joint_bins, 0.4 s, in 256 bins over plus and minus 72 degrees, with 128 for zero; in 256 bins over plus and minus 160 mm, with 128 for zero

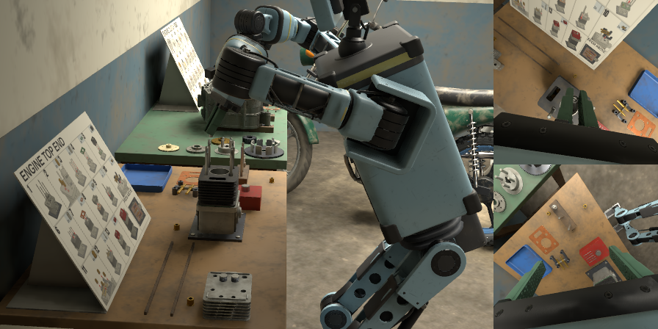R joints 153 69 -105 122 111 -99 -11, 389 -328 317, 0 0 -100, -90 43 -1, 110. L joints 134 9 -94 106 -98 99 121, 467 7 282, 44 20 -88, 43 -90 1, 10. Torso joints 411. Base. Camera 292 1693 760, 4 -95 -32, -100 -6 3

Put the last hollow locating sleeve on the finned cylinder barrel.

128 128 128 128 128 128 128 255 135 111 124 127 139 126 151 0 128 128 128 128
